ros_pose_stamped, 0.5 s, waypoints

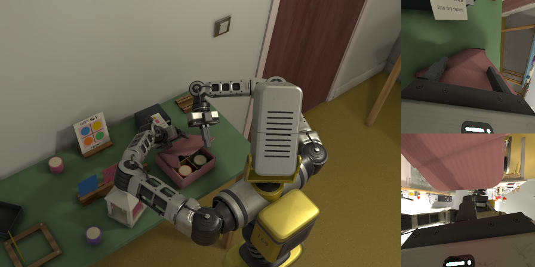R 362 -38 234, -80 34 -50, -27 -94 -22, 0. L 533 -22 87, 5 -65 -76, -39 -71 58, 92. Base. Camera -432 717 1592, 48 -43 -76, -60 -80 7
right_pose: {position: {x: 0.3617, y: -0.0385, z: 0.2339}, orientation: {x: -0.863, y: 0.064, z: 0.474, w: 0.164}}
right_gripper: {position: 0.0000}
left_pose: {position: {x: 0.5328, y: -0.0224, z: 0.0869}, orientation: {x: 0.921, y: -0.179, z: 0.094, w: 0.333}}
left_gripper: {position: 0.0920}
base: {forward: 0.0000, left: 0.0000, turn_left: 0.000}

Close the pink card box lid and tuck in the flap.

right_pose: {position: {x: 0.3610, y: -0.0387, z: 0.2063}, orientation: {x: -0.869, y: 0.061, z: 0.462, w: 0.165}}
right_gripper: {position: 0.0001}
left_pose: {position: {x: 0.5298, y: -0.0226, z: 0.0839}, orientation: {x: 0.920, y: -0.189, z: 0.095, w: 0.329}}
left_gripper: {position: 0.0919}
